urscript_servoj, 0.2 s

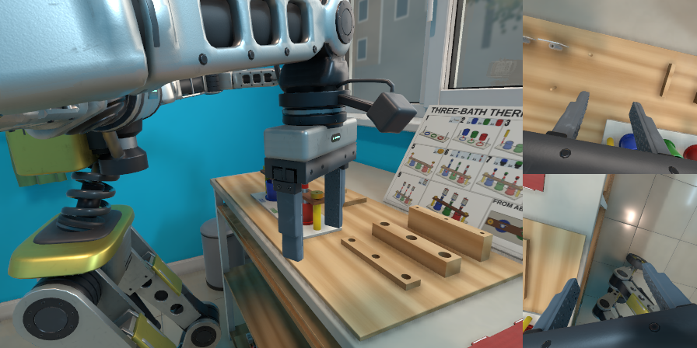R joints 116 88 -108 127 -85 96 -90, 314 -355 172, 0 0 -100, -77 -63 0, 80. L joints 100 53 -99 91 -91 83 -133, 517 293 164, 16 3 -99, 16 -99 0, 52. Torso joints 367. Base. Camera 203 -647 325, 17 95 -26, 98 -19 -5
servoj([2.0214, 1.5400, -1.8771, 2.2154, -1.4750, 1.6748, -1.5789]) # right
rq_move(70) # right
servoj([1.7465, 0.9225, -1.7236, 1.5891, -1.5871, 1.4437, -2.3148]) # left
rq_move(134) # left
set_torso([0.367])
set_base([0.000, 0.000, 0.0000])

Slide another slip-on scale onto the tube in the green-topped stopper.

servoj([2.0211, 1.5391, -1.8774, 2.2151, -1.4752, 1.6748, -1.5785]) # right
servoj([1.6914, 0.9623, -1.7271, 1.4607, -1.6026, 1.3893, -2.4767]) # left
set_base([0.000, 0.000, 0.0002])
